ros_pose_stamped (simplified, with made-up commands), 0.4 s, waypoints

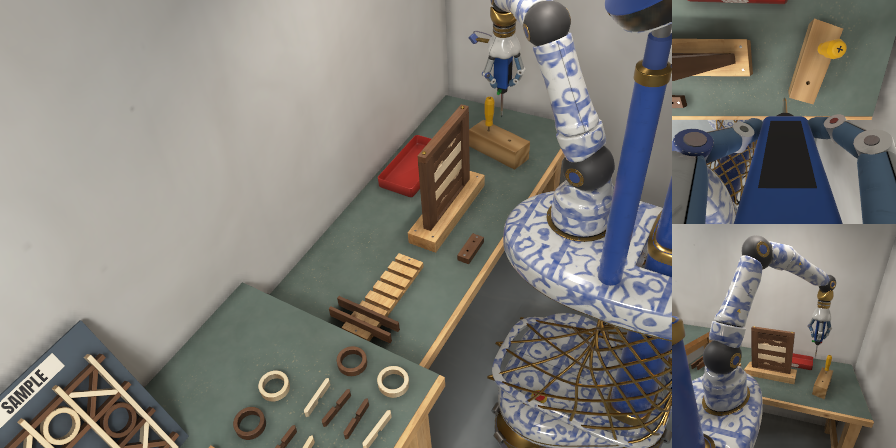R 403 -307 334, 0 -1 -100, -50 -87 1, 40, tips 0 -28 146, 26 16 146, -21 12 146. Base. Camera -239 1208 1395, 49 -53 -69, -82 -55 -15
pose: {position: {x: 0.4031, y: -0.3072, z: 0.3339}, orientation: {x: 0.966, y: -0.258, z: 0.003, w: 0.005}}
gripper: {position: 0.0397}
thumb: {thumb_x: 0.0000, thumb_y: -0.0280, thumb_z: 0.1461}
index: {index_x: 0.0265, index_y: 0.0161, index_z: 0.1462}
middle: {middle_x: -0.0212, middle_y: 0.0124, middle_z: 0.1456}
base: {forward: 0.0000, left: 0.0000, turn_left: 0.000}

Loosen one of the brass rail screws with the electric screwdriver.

pose: {position: {x: 0.4208, y: -0.2231, z: 0.4544}, orientation: {x: 0.996, y: -0.089, z: 0.001, w: 0.004}}
gripper: {position: 0.0249}
thumb: {thumb_x: 0.0000, thumb_y: -0.0019, thumb_z: 0.1340}
index: {index_x: -0.0048, index_y: -0.0057, index_z: 0.1272}
middle: {middle_x: 0.0081, middle_y: -0.0044, middle_z: 0.1268}
base: {forward: 0.0001, left: 0.0001, turn_left: 0.000}
